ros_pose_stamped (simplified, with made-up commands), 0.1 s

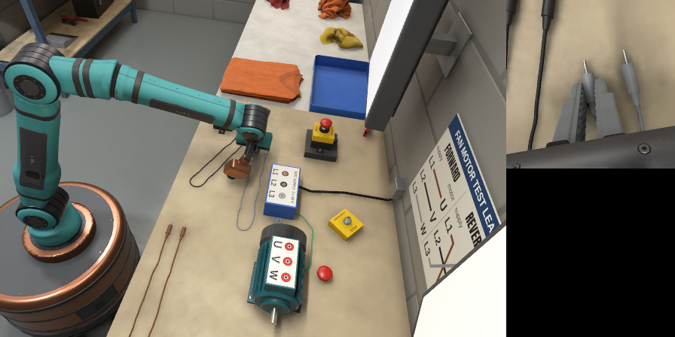R 825 94 16, 11 41 -90, 97 -24 1, 11. Camera 744 -739 837, 6 67 -74, 100 -2 6
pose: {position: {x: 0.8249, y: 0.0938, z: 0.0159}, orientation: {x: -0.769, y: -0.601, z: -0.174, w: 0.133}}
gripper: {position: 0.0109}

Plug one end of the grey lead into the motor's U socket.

pose: {position: {x: 0.8253, y: 0.0938, z: 0.0169}, orientation: {x: -0.769, y: -0.601, z: -0.175, w: 0.133}}
gripper: {position: 0.0000}
